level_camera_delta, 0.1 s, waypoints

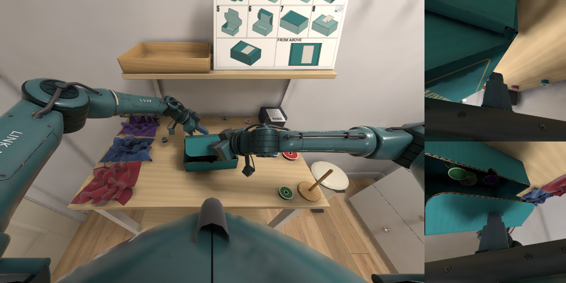R 4 370 341, -56 63 53, -68 2 -73, 0. L -31 448 497, 65 75 12, -17 -1 99, 0. Base. Head 0 46. Camera 529, 0 72 70, 100 0 0

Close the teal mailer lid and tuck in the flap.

R500506504500500499503 L500500500500500501500 B500500500
